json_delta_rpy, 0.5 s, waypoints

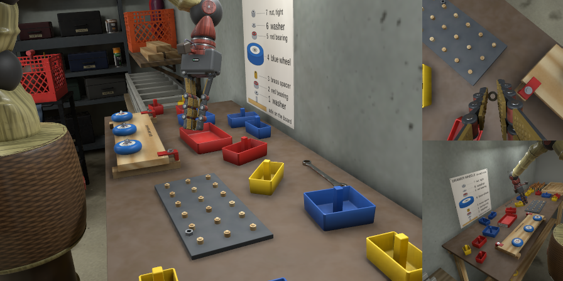R 478 -326 128, -28 -24 -93, -63 77 -1, 15. Base. Camera 176 -1215 387, 34 89 -31, 92 -38 -7

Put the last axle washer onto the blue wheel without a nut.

{"arm": {"position": {"x": -40.3, "y": 186.1, "z": 5.3}, "rotation": {"roll": 0.3, "pitch": 0.5, "yaw": 0.8}, "grip": 0.09}, "base": {"forward": 0.1, "left": 0.1, "turn_left": 0.0}}
